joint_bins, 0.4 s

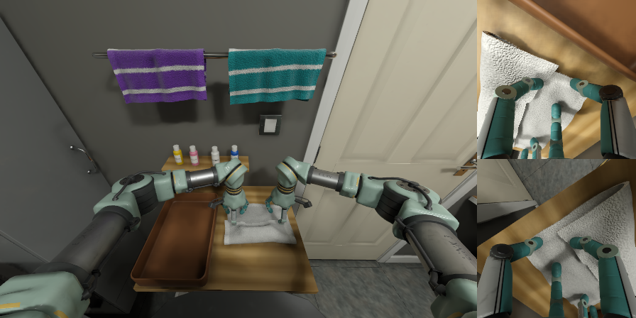R joints 77 33 -90 91 -132 100 88, 531 -171 21, 0 0 -100, -49 87 0, 50, tips 0 -33 146, 28 16 146, -29 17 147. L joints 76 12 -89 81 -136 104 95, 526 16 21, 0 0 -100, 51 86 0, 50, tips 0 33 146, 28 -16 146, -29 -17 147. Torso joints 396. Base. Head 0 35. Camera 116 -1 598, 82 0 -58, 0 -100 0

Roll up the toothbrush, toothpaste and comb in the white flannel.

130 122 126 111 139 135 113 90 128 128 128 128 128 128 128 128 128 129 122 127 109 140 133 111 89 128 128 128 128 128 128 128 128 128 128 128 128 128 128 128
